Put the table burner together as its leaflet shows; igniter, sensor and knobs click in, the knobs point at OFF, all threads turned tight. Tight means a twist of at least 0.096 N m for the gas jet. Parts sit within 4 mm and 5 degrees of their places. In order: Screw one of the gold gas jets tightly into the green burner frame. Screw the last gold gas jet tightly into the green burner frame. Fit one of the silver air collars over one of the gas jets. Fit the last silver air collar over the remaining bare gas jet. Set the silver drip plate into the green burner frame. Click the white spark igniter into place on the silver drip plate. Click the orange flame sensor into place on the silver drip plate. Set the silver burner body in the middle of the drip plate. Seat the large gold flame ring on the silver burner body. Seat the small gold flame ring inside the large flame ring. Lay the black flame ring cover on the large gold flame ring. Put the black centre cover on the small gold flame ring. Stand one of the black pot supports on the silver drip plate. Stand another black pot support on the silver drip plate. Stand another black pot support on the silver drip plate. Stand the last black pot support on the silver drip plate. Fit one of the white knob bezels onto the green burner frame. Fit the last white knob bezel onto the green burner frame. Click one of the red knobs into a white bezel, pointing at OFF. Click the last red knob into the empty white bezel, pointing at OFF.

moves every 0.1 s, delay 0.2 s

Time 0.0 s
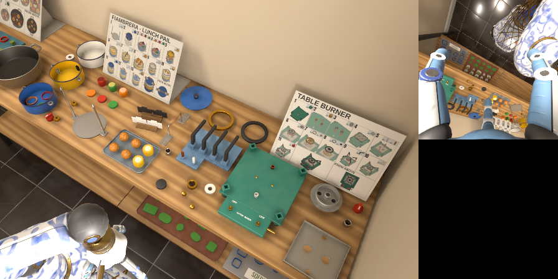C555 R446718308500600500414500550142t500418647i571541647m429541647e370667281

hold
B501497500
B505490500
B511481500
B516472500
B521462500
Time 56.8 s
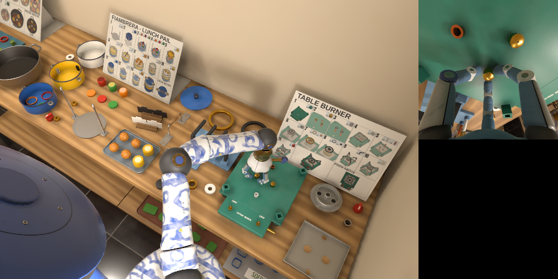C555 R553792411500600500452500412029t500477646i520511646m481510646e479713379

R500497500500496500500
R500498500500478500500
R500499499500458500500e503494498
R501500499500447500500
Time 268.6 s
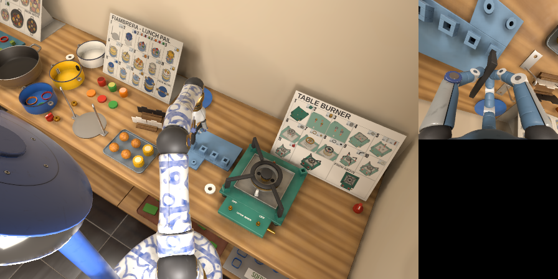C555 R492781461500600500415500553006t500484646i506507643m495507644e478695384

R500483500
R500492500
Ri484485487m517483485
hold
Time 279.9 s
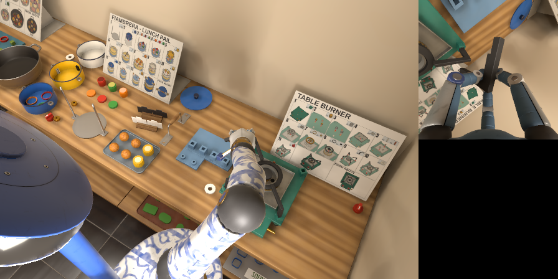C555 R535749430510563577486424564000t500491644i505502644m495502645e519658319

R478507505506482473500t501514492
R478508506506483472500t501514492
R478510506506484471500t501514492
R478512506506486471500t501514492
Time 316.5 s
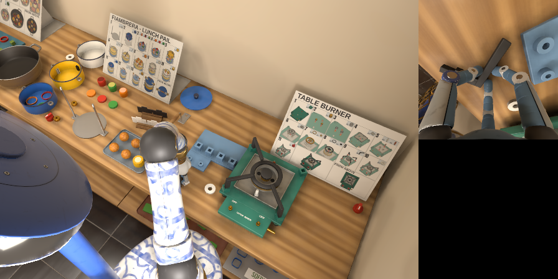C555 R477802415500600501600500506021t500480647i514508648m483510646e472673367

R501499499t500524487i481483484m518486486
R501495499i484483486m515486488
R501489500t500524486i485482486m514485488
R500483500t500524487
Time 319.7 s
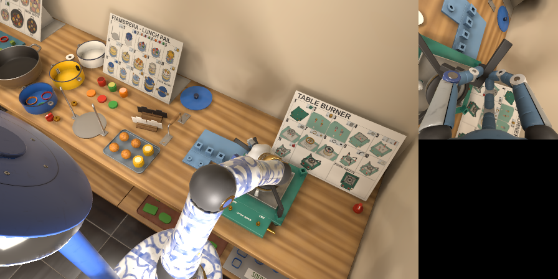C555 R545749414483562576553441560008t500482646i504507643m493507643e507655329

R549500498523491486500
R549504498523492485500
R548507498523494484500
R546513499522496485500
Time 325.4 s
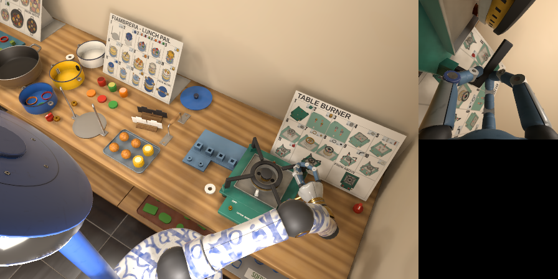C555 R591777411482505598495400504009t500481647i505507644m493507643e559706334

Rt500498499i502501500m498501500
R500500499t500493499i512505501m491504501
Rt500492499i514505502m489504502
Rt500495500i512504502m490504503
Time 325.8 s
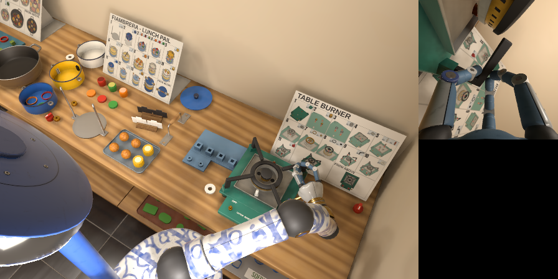C555 R591777411482505598495400504014t500478647i506509644m491508643e559706334

Rt500501500i508502501m493502502
Ri504500501
Rm498500501
hold
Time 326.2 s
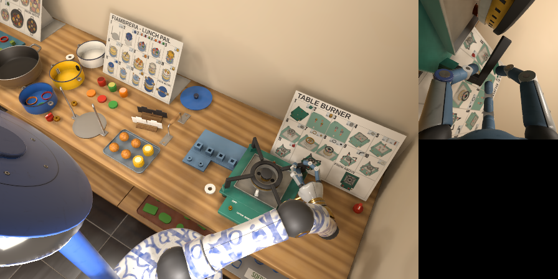C555 R591777411482505598495400504035t500472646i520513646m480513646e559706334

hold
R502500493
R503500485
R504499481
R504498482
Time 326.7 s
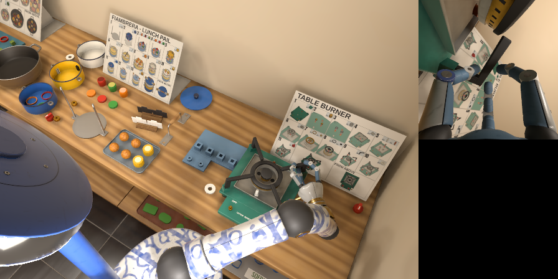C555 R592777410482505598495400504036t500474646i522513646m478513647e559706333

R503490487
R502481491
R499473495
R496470498498500500500t500497500i503502500m497502500
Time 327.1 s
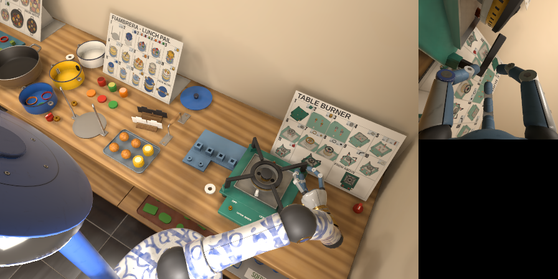C555 R593775403482505598495400504036t500474646i522513646m478513647e559705330

R485472500492500499500
R473477501487500497500
R465482502484500496500t500497500i503502500m497502500e462451509
R464488502483499496500t500497500i503501500e460455510
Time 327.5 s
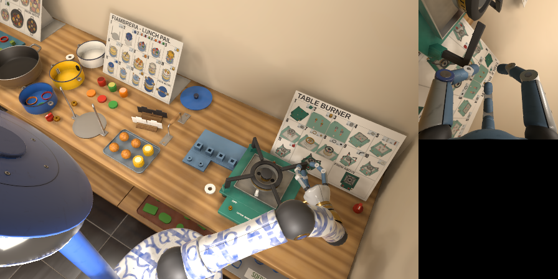C555 R591764402482510598495401509040t500472646i524514646m476514647e554693328

R464492502482499497500t500495500i504502500m496502500
R464493501482499497500t500497500
R464495501482499496500t500495500i505503500m495503500
R464496502482499496500t500498500i503502500m497502500
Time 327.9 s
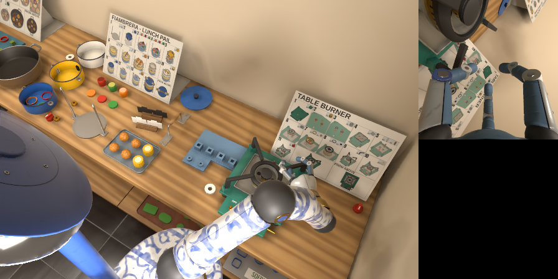C555 R577759402483533593490406532047t500468646i527516646m473516647e538674331

R463498502482499496500t500495500i505503500m495503500
R463499502481500497500t500497500i502501500m497501500
R463500502481500497500t500494500i505503500m495503500
R464500502482499497500t500498500i502501500m498501500
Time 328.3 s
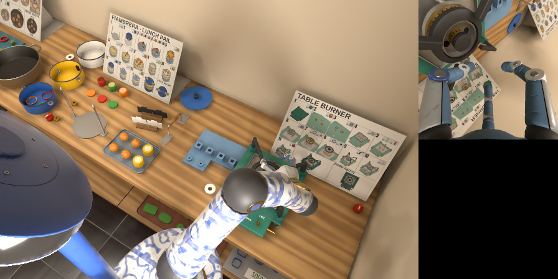C555 R562758403485556582485417554057t500464646i532518646m469518647e520661331

R464501502482499497500t500494500i506503500m495503500
R464502502481499496500t500498500i503501500m498501500
R463504502481500496500t500493500i506504500m494504500
R463505502482500497500t500498500i502502500m498501500
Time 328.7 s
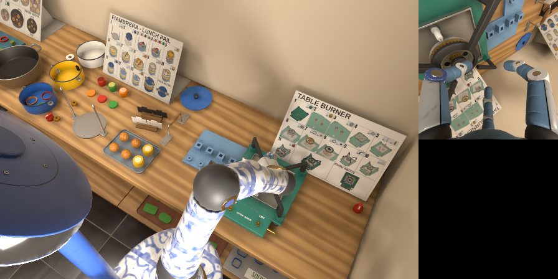C555 R547759403488575565482434573066t500459646i535520646m465520647e505655329

R464506501482500497500t500493500i506504500m494504500
R464507501481500497500t500498500i502501500m497501500
R464509502481500496500t500493500i506503500m494504500
R465512502481500496500t500498500i502501500m498501500
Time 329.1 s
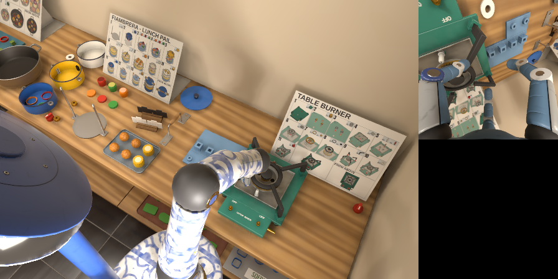C555 R532761403492590543479456587077t500453646i540523647m460523647e496652328

R465515501482500496500t500493500i506504500m494504500
R465519502482500497500t500498500i502501500m498501500
R468528502484500497500t500494500i506503500m494503500
R474535502487500498500
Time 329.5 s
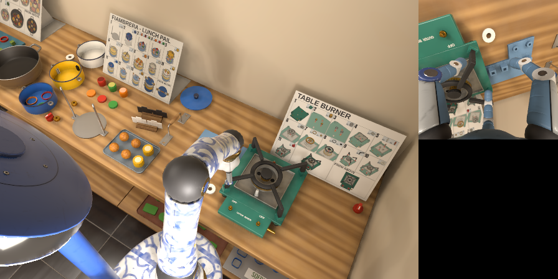C555 R517766404497598519476481595087t500448646i545526647m456526647e491653334

R484534501492500499500
R494528500
R499516499
hold
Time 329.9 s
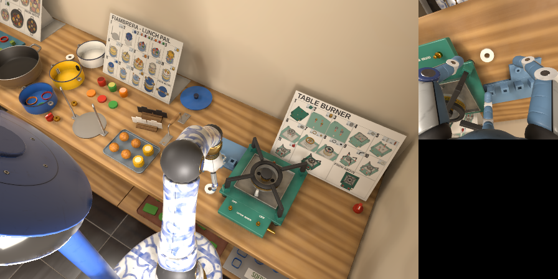C555 R506778404500600500476500597099t500442646i550528647m450529647e488659348

hold
hold
hold
Rt500496501i503502501m497502500
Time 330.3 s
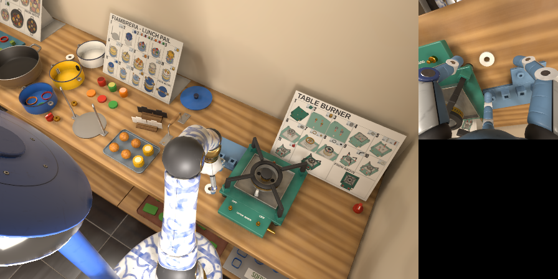C555 R506783404500600500476500597100t500442646i550529647m450529647e489660350

Rt500489502i510506501m490506501
Rt500482501i516510500m483510500
Rt500483500i517510499m483510499
Rm488507499
Rt500492498
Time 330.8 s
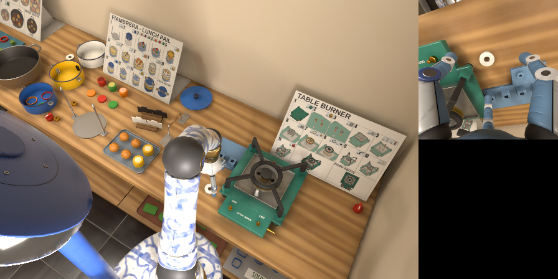C555 R506783404500600500476500597129t500428648i562536648m437536648e489660350

Rt500496499
Rt500498499
Rt500503500i498499500m503499500
R501500500t500503500
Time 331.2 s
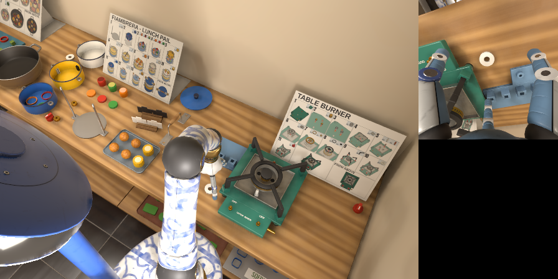C555 R506783404500600500476500597142t500417646i571541646m429541647e489660350

Rt500503500i498499500m502499500
R500501500t500503501i497498501m502498501
R500502500t500509503i488493504m511493504
R500503500t500504500i496498500m503498500
R500503500i498499499
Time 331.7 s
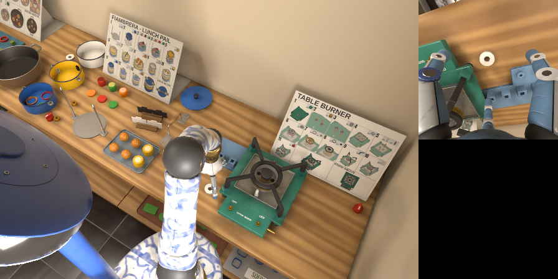C555 R506783404500600500476500597142t500422647i568539647m432540647e489660350

R500503500t500500498i501501498m498501497e496502503
R501503500t500501499i499499499m500500498
R500504500t500503499i497498499m502499499
R501504500t500505500i497498500m504498500
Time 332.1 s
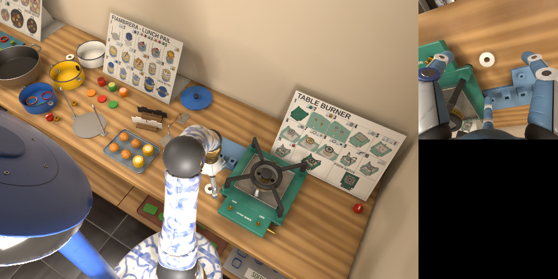C555 R506784404500600500476500597131t500426647i563536647m436537647e489661351

R500503500i496498500m504497500
R500503500t500503500i496498500m504497500
R500503500t500502500i496498500m504498500
R500503500t500502500i496498500m505498500
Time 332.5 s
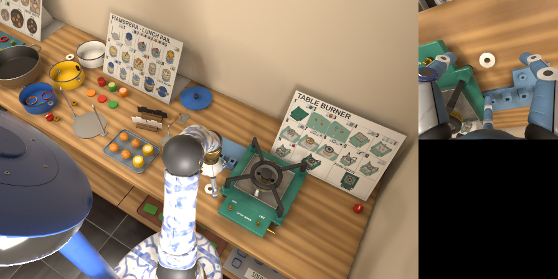C555 R506786404500600500476500597122t500431646i559534647m439535647e488661352

R500503500t500503500i496498500m505498500
R501504500t500506500i496497500m504497500
R501504500t500504500i496497500m504497500
R500504501t500505500i496497500m504497500
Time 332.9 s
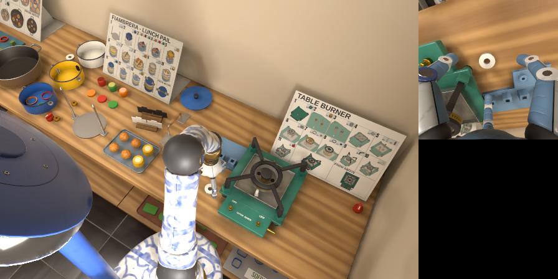C555 R506787404500600500476500597113t500434646i555532647m445532647e489662353

R500504500t500502500i496498500m505498500
R500504500t500505500i496498500m505498500
R501504500t500503500i496498500m505498500
R501503500t500506500i496498500m505497500
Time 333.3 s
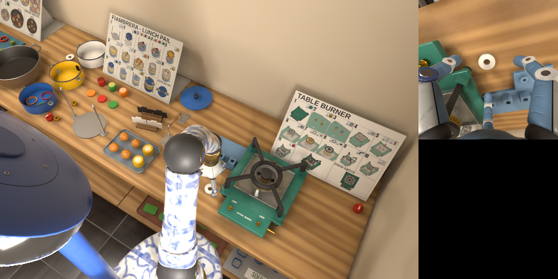C555 R506789404500600500476500597102t500440646i550529647m449529646e489663355

R500503500t500503500i496498500m504497500
R500504500500501499500t500505500i496498500m504497500
R500504500t500503500i496497500m504498500
R501504500t500505500i496497500m504497500
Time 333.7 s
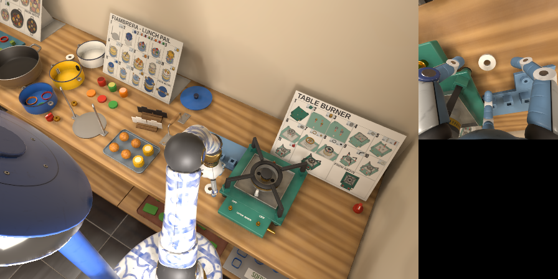C555 R506790404500600500476500597091t500445646i546526647m455526646e489664356

R500504500t500504500i496497500m504498500
R500504500t500505500i496498499m504497499
R500504500t500505500i496498498m504498498
R501504500t500505500i496498497m504498497
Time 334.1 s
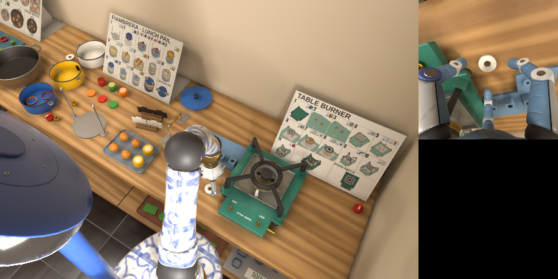C555 R507792404500600500477500597081t500450646i541523647m459523646e489664357

R501505500t500505498i496498496m504498496
R500505500t500505497i495497494m505497494
R500505500t500506494
R500504500t500505494i496498494m504498494
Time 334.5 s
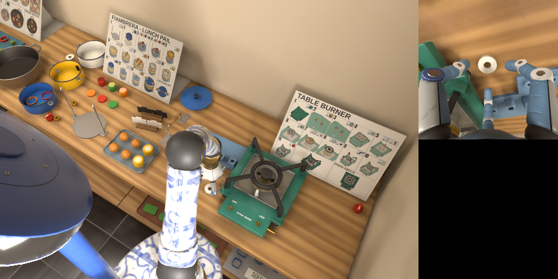C555 R507794404500600500477500597069t500456646i536521644m464521643e489665358

R501505500t500504494
R501506500t500504495i498499497m502499497
R500510500
R500513500t500503500i496498498m504498498
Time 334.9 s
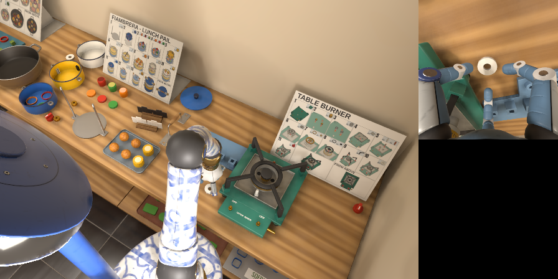C555 R507796404500600500477500597056t500463639i531518637m470517637e490666360

R500511500t500505501i491495496m509495496
R500507500t500500499i500500499m499500500
Rt500499498i503502501
Ri505503502
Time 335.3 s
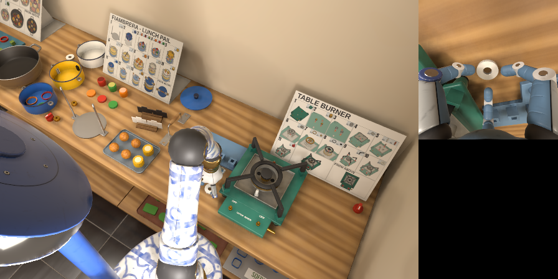C555 R507801404500600500477500597047t500467637i527515634m474515634e491669363

R500500500
hold
hold
hold
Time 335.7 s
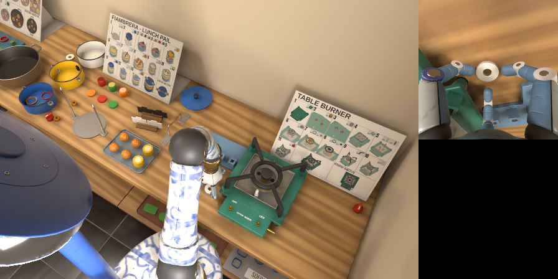C555 R507802404500600500477500597052t500466635i529517635m471517635e491669363

R500505499
R500510497501500501500
R500512498
R500510499
R499506500
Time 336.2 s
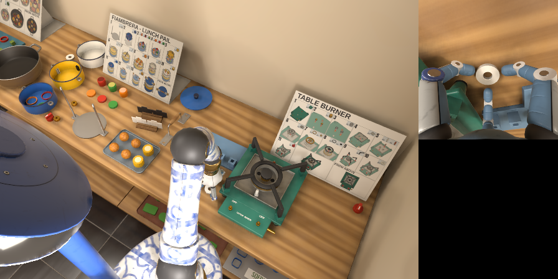C555 R507804403500600500477500597052t500466635i529517635m470517635e492670364

Rt500504498i498499498m503499498
Rt500506498i493496498m508496498
Ri491495498m510495498
Rt500506500i496498500m504498500
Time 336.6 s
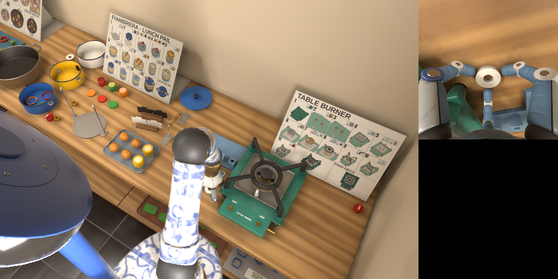C555 R507806403500600501477499597049t500468633i528516634m471516634e492671365

Rt500503501
Rt500498501i497498498m503499498
Rt500498500i495497497m505497497
R500499500
R500496499i496498498
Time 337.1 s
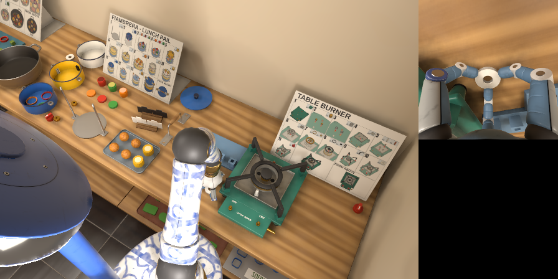C555 R507806403500600501477499597039t500472633i524514633m477514632e493672366

R500492499t500501500m503499499
R500488500i497499499
R500485500
R500485500
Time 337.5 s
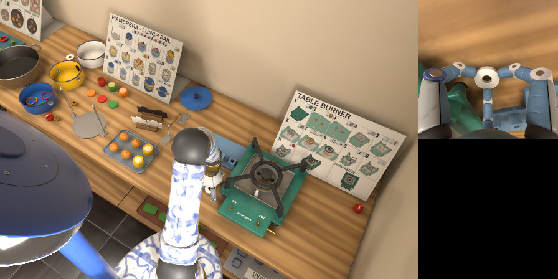C555 R507804403500600501477499597039t500470633i523513632m477512632e492671365

R500490500
R501496500m503499499
hold
hold
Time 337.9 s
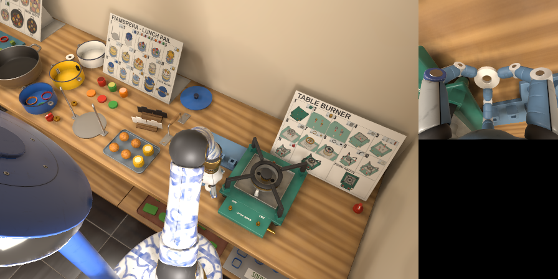C555 R507799403500600501477499597039t500470633i523513632m477512632e491668361

R500486499
R500471499
R501455499t500502499
R503446497
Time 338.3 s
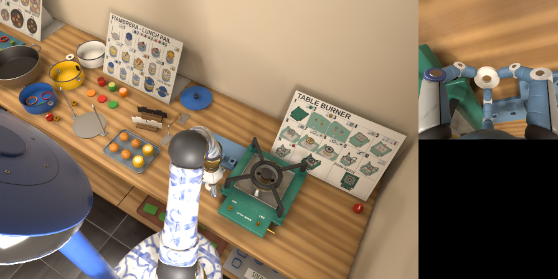C555 R507795403500600501477499597039t500470633i523513632m477512632e491666360

R514446487499500500500
R526453476
R538470466
R544488461m503498499
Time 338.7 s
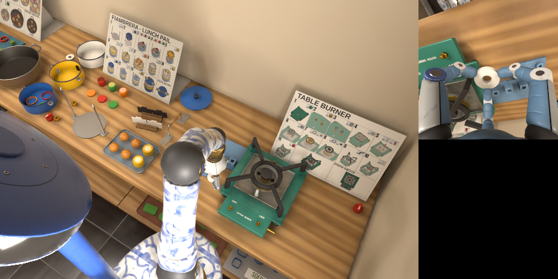C555 R511774400500600501477499597039t500471633i523513632m477512632e489657345

R547502459
R547510458
R546517458
R545523460499500499500i498498499
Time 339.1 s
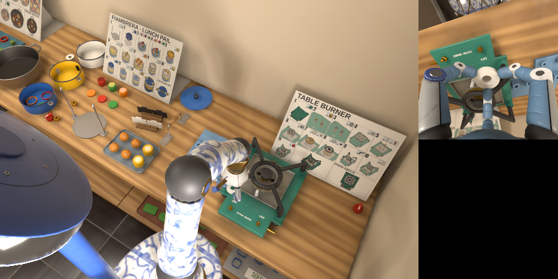C555 R528770384499600501477499597039t500471633i523513632m477512632e492653333

R541529464
R534533469
R523532479499500499500m503499499
R512527490
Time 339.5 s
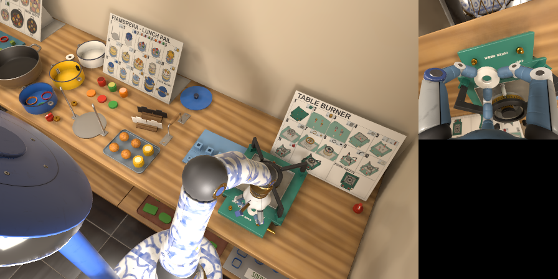C555 R545780367499600500477500597039t500471633i524512632m477512632e501655335

R503517497
R500508500
Ri497499500
R500501500t500500499i499500500m501499499
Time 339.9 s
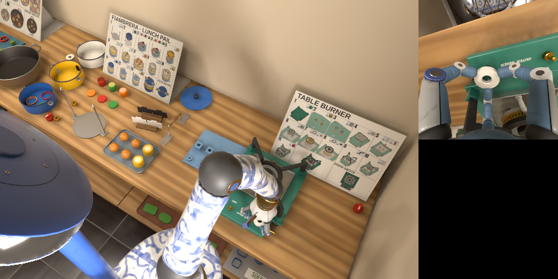C555 R550790363499600499476501597039t500471633i524512632m477512632e509660340

hold
R500500500
Rt500501500i498500499
Rt500502499i497499499m503499500
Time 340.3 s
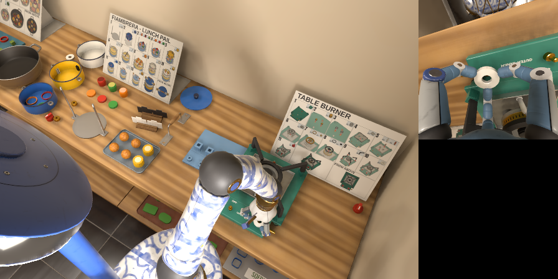C555 R550790363500600499477501597040t500470632i524512633m477512632e510660340

Rt500503499i496499499m503498499
Ri496498499m504498499
Rt500502499
R499501499
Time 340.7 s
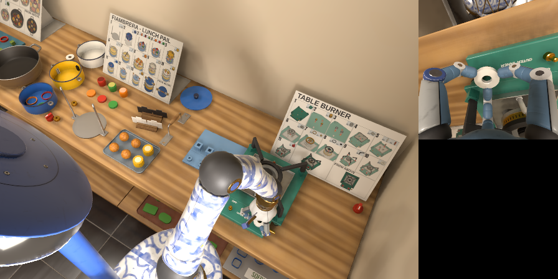C555 R550790363500600499477501597039t500471632i523513633m477512633e510660340

R498504499501500500500
R498509499
R499512499
R500512500
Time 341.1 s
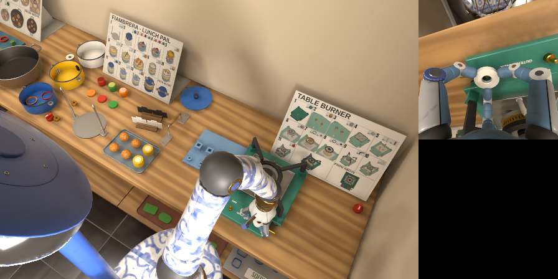C555 R549792363500600500477500597039t500471632i523512633m477512633e510660340

R500510500
R500506500e502504506
hold
hold
